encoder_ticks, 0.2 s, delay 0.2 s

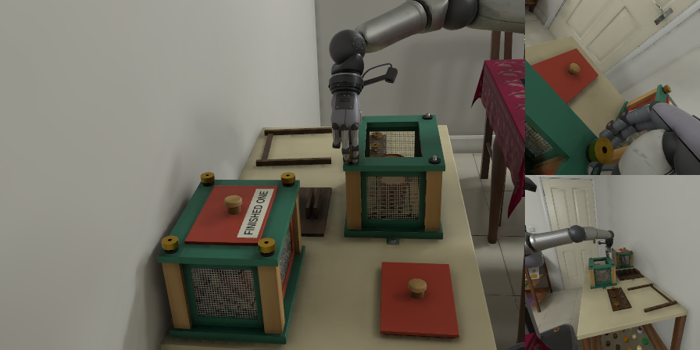R joints 102 20 71 56 -46 -57 -49, 615 4 175, 0 -1 -100, 29 96 -1, 23, tips 12 20 104, 20 56 105, 6 56 105, -8 34 55. Torso joints 737. Base. Camera 826 1042 661, -3 -90 -44, -99 8 -9
3207,2273,2851,2690,1525,1402,1495,23,12,20,104,20,56,105,6,56,105,-8,34,55,737,0,0,2048

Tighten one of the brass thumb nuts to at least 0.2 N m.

3469,2188,2487,2966,1333,1733,2385,7,14,33,101,19,49,104,5,48,103,-8,34,54,737,0,0,2048
